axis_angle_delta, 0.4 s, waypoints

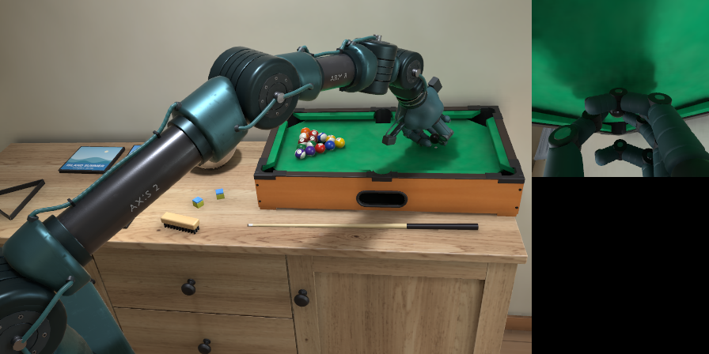R 932 94 106, 54 5 -84, -2 100 4, 18, tips 0 -25 146, 35 -21 107, 12 13 147, -12 10 146, -35 -21 107. Camera 77 -590 727, 42 72 -55, 82 -57 -11

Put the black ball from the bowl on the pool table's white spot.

position: 0.3 0.1 -1.2; rotation: 0.58 -0.82 -0.01 0.7; gripper: 0.3; thumb: 0.0 0.2 0.0; index: 0.0 0.0 0.0; middle: 0.0 -0.2 -0.1; ring: 0.0 -0.2 -0.1; little: 0.0 0.0 0.0
